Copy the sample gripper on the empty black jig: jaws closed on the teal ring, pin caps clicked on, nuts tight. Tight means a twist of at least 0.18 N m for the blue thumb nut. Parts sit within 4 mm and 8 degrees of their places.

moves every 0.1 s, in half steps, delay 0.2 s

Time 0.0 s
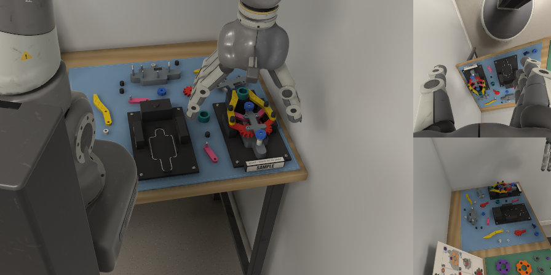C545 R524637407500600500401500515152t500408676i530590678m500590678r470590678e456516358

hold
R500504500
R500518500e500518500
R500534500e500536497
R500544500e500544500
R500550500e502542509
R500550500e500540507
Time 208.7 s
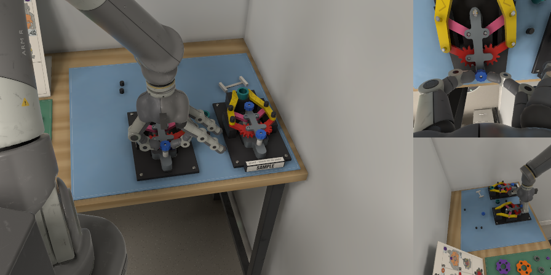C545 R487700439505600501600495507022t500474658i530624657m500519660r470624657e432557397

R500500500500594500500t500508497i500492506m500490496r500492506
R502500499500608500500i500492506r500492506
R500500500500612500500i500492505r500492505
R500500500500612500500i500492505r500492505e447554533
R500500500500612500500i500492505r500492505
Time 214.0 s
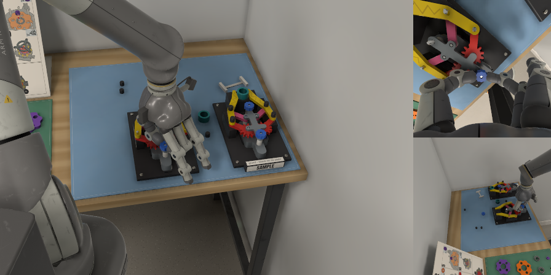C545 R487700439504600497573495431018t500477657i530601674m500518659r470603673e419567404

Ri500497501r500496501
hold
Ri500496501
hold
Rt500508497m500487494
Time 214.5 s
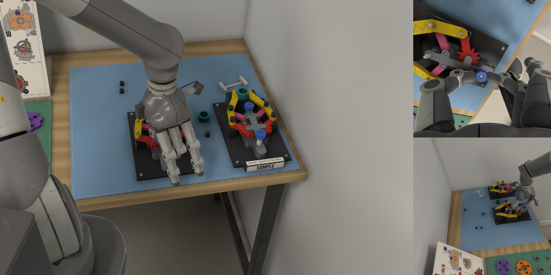C545 R487700439503600496553495416018t500477657i530597675m500518659r470594676e416570405

Rt500502499i500502500m500496499
Rt500499500m500501500
Rt500498500i500501500m500502500
Rt500497500m500503500
Rt500496500i500503498m500505500r500504498
Rt500495501i500516491m500505500r500514493
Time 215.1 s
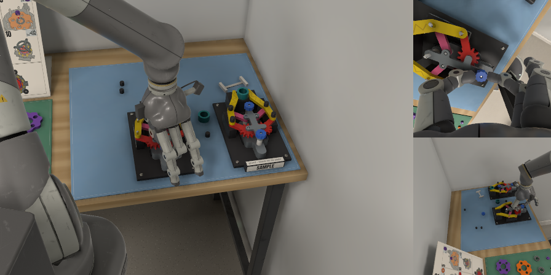C545 R487700438503600496554495416021t500475657i530597676m500519660r470594676e416570405

Rt500500501i500524485m500501501r500526484
R498500501t500507500i500524484m500496500r500526483
R500500503t500507500
Rt500506500m500495500
Rt500499500m500499500
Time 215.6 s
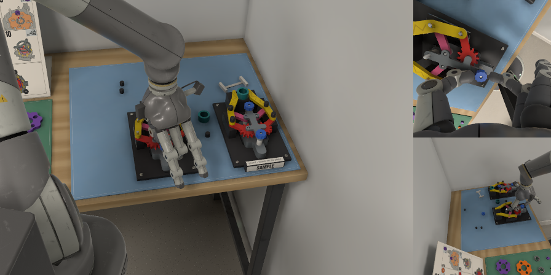C545 R487700439503600496553495416027t500473658i530619662m500523660r470618662e416570405

R500500500500508500500t500503498i500499500m500492496r500498502
R500502500498520501500t500508495i500496503m500484491r500494505
R500500500498534501500t500513493i500493506m500479488r500492507
R500500500500546500500i500493505m500481490r500492506
R500500500500550500500t500513494i500495504m500480490r500492506
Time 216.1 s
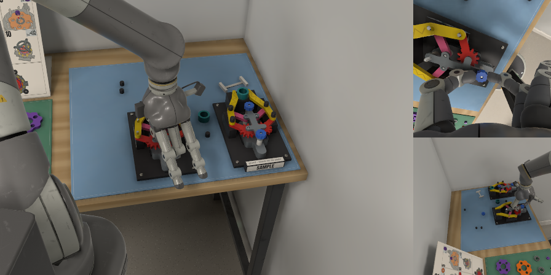C545 R487700439502600495547495412020t500476657i530619662m500519659r470623659e415571406

R500500500500548500500i500495503r500492506
R497500500500540500500i500494504r500492505
R497500500500530500500r500492505
R496500501500518500500i500494504m500480489r500493504
Rr500493504
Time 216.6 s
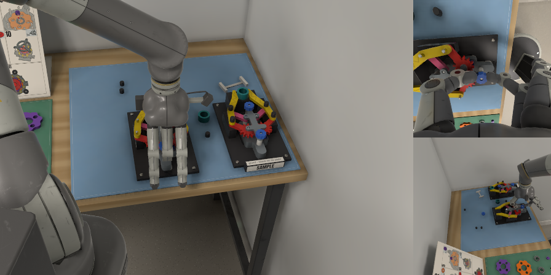C545 R487700439500600495506495400017t500478657i530609669m500518659r470610668e411577409

R498502501500502500500
Ri500499500r500495503
hold
Rt500508496m500485493r500498501
Rt500502499i500501500m500495498r500501499
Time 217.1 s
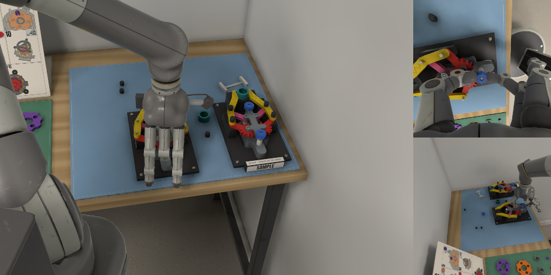C545 R487700439500600495498495400018t500478657i530603673m500519659r470601674e410578410

Rt500499500m500501500r500502499
Rt500498500m500502500
Rt500497500m500502500
Rt500495501i500501500m500504500r500502499
Rt500495501i500509494m500505500r500512492
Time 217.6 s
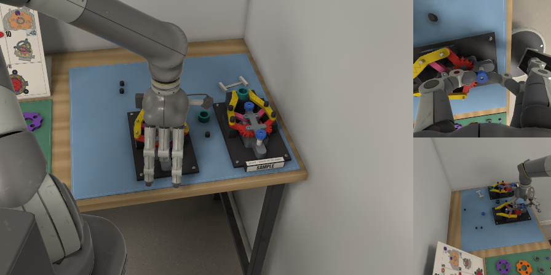C545 R487700439500600495498495400022t500476657i530604673m500521660r470601674e410578410

Rm500504500r500517488
Rt500497501i500514489m500502500r500517488
R500498500r500512491
R500492500t500498501i500507494r500507494
R500468500t500500501r500504496
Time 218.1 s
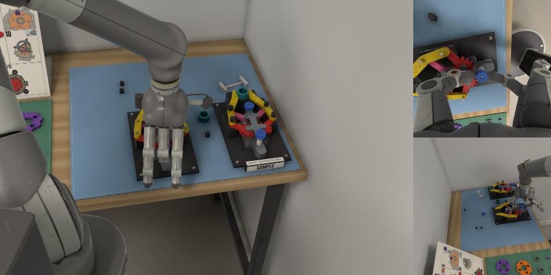C545 R487700439500600495498495400032t500471657i530614666m500526660r470619662e410578410

R500446503500498500500t500499500m500502500
R497448520500488500500
R494466545500474500500m500502500
R493484579498458501500r500501500
R491494603498444501500
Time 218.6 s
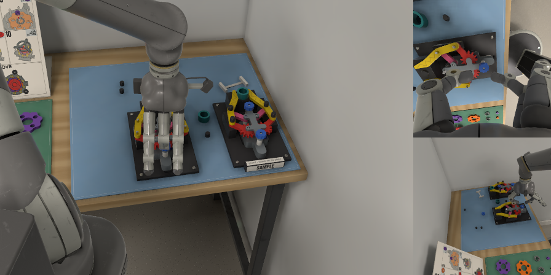C545 R486690442500600495505495400035t500470658i530615665m500528660r470624657e410573405

R489500614500438500500
R488500615502436499500
R488500615503436500500
R488502615503436500500
R488514615503438500500e533544543
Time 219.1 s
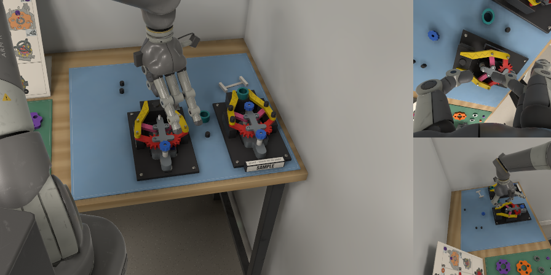C545 R484688471503600495557494418035t500470658i530615665m500528660r470625657e416576412

R488530613503438500500
R490558596503448500500
R493578573503460500500
R497566542503476500500
R499538516
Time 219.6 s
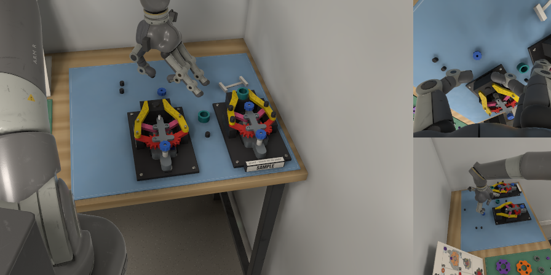C545 R481695498505600496590494457036t500470658i530615665m500528660r470625657e427590424

R500516500
hold
hold
hold
hold
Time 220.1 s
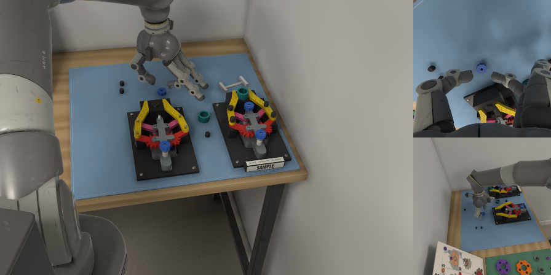C545 R481705504505600498594494467036t500470658i530615666m500528660r470625657e430597428

R503512500
R504524499501500502500
R503536500
R502538499
R499526498
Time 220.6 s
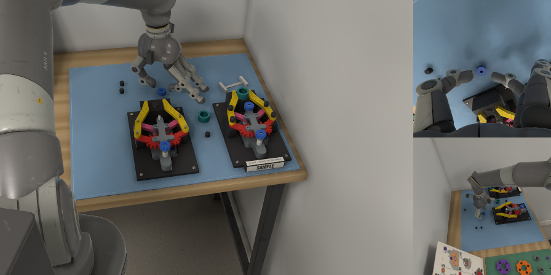C545 R481708504505600498594495467036t500470658i530615666m500528660r470625657e430598429

hold
R500500500
hold
Rt500505500i500510491m500495500
hold
Rm500495500
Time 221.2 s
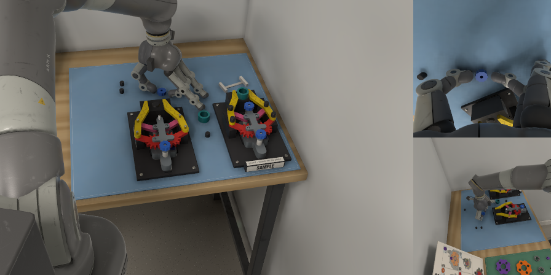C545 R481713504504600499594495467035t500470658i530615665m500528660r470625657e431601430

Rt500503500m500495500
Rm500495500
Rt500503500m500495500
Rt500499500m500499499
Rt500501499i500504497m500496498r500498502
Rt500502498i500499501m500494496r500493506
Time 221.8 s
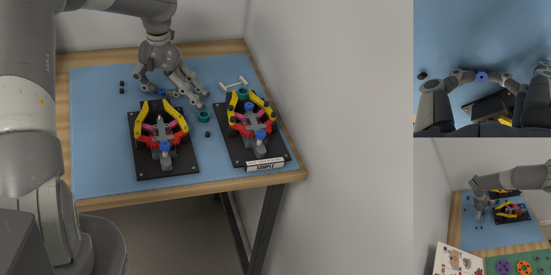C545 R481713504504600499594495467023t500475658i530619662m500521661r470625657e431601430

Rt500503498i500494504m500494497r500492507
R500492500t500504499i500491507m500494498r500492507
R500478500t500504499i500492506r500492506
R500468500i500492505m500494498r500492506
R500470500t500504499i500494504r500493505
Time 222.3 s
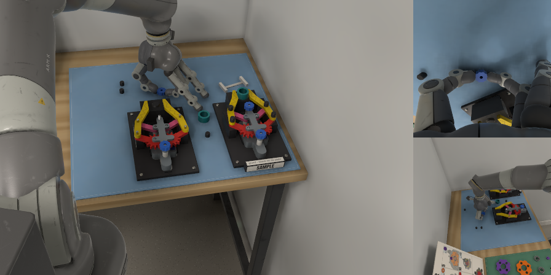C545 R481712504505600499594495467021t500475657i530614665m500519659r470617664e430600430

R500482500i500495503r500494504
Ri500494503r500498501
R500498500i500495503m500493497r500498501
Ri500495502r500497501
Ri500496502r500496502
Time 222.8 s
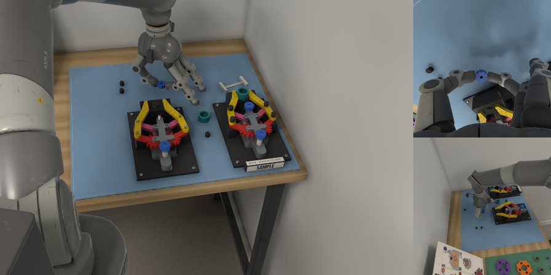C545 R481707504505600499594495467021t500475658i530605672m500520660r470607671e430597428

R500492497500494500500r500495503
R500478493500486500500t500504498i500496502r500494503
R501458484500466500500
R499438473500440500500
R500440464500424500500i500498501r500497501
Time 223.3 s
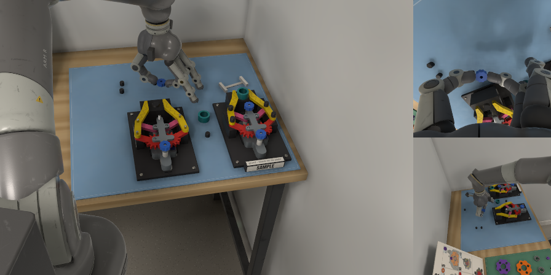C545 R481703503505600499597495475021t500475658i530598675m500520660r470600674e430595427

R501464462498418501500e516440465
R502488463497416500500r500497501
R500498464497414500500
R501498462498414501500
R501500462500416500500
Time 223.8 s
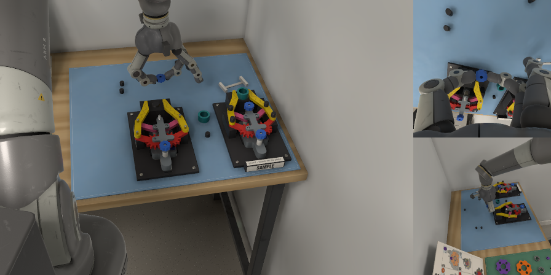C545 R481693493504600503587495549021t500475657i530595676m500520660r470595676e434577417

R501500462500416500500
R501500462498416501500
R502500460498416501500
R501500462498416501500
R500498464499416498500
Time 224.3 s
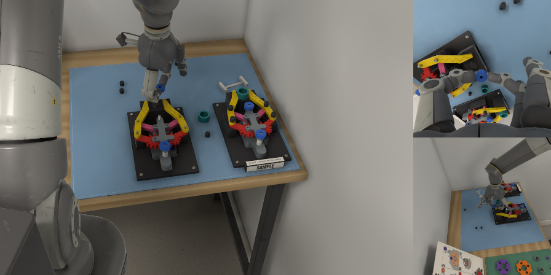C545 R481693484501600505531495595021t500475657i530595677m500520660r470595676e445566409

R502498463499416498500
R501500462498416501500
R502500463498416501500e530484477
R500500464500416500500e526486478
R499500463498418501500e526488478
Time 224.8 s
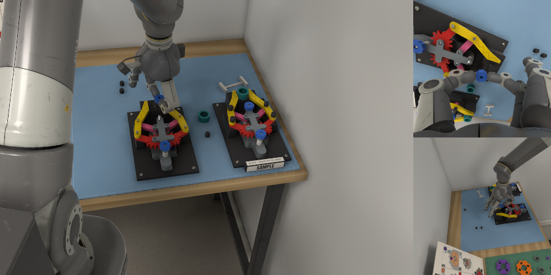C545 R481693472498600504444496583021t500475657i530595677m500520660r470595676e455559401

R501502469498432501500
R501508482500456500500
R498510491500478500500
R500508497
hold
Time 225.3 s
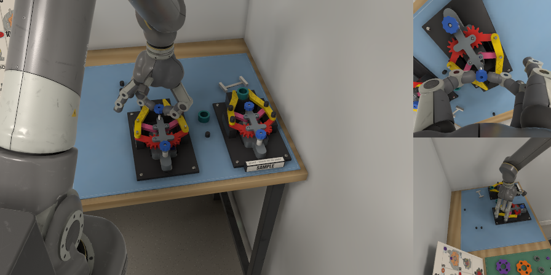C545 R481694464496600502407496535021t500475657i530595677m500520660r470595676e461557396

R500502500
hold
R500500500
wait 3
R501506502
R501512502
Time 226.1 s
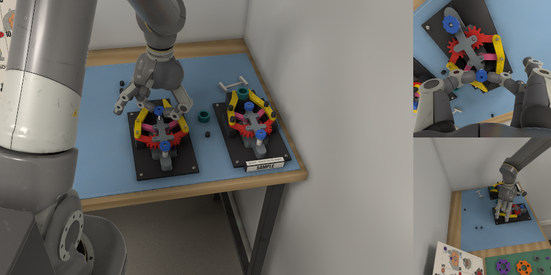C545 R481695464496600501406496534021t500475657i530595677m500520660r470595676e462557396

R501516502
R500516500
R500512500
hold
hold
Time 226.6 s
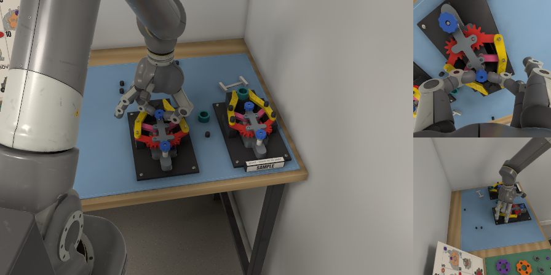C545 R481699465496600501406496534021t500476657i530595677m500520660r470595676e462559398

hold
R501500502501510502500t500506498i500500499m500490496r500501500
R501500502501526502500t500507497m500489495
R501500502500554500500m500488495
R501500502500580500500t500507497r500499500
R501500502500594500500
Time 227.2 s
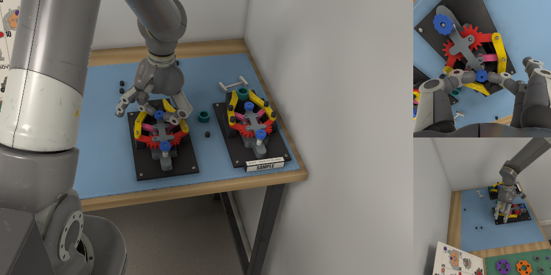C545 R481699465495600502408495540020t500476657i530595676m500519660r470595676e462559398

R500500500500600500500
R500500500500602500500
R501500502500602500500e449506512
R503500500500602500500
R500500500500600500500
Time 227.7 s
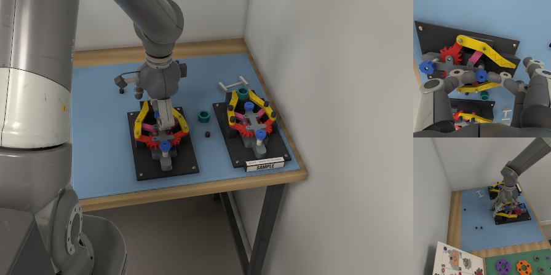C545 R482699465499600505477495597020t500476657i530595676m500519660r470595676e453559400

R502500499499594498500
R502500499499582498500t500505498m500491496
R500500500500554500500t500502499m500497499
R500500500500526500500t500499500m500501500
R501498502500496500500t500498500m500502500
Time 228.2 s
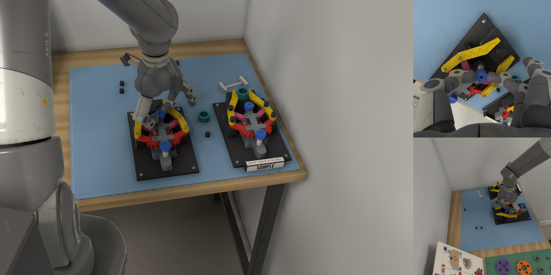C545 R482699465503600504564495577020t500476657i530595676m500519660r470595676e439562403

R501498502500468500500t500497500m500503500
R500498500500436500500t500496500m500503499
R500498500500412500500i500502499m500504500r500502499
R500500500500398500500t500498500i500507497m500503500r500507497
R499500498500394500500t500501500i500518491r500518490e547490489
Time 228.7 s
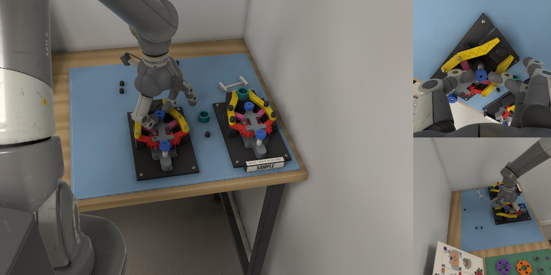C545 R482699465503600504552495585026t500473657i530595676m500522660r470595676e442561403

R499500498501394502500i500520488r500520488
R500500500501394502500i500516489r500518488
R500498500500394500500i500512491r500513491
R500498500500398500500t500504501i500509492m500496500r500509493
R499500498500412500500t500505501m500495500e529504498
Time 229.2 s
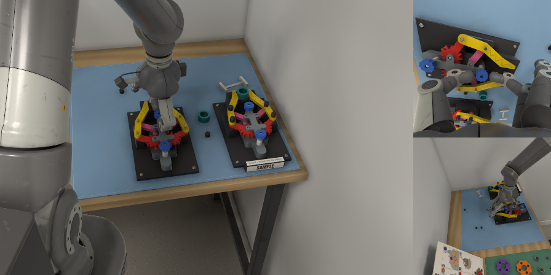C545 R482699465498600505464495593030t500472657i530614666m500525660r470613666e455558399

R499502498498430501500m500495500r500502498
R498500501498454501500t500504500m500495500
R500500500500478500500t500500499i500500501m500497499
R500502500500502500500t500502497i500498502m500493496r500499501
R500504500500524500500t500505496i500493506m500489494r500496504
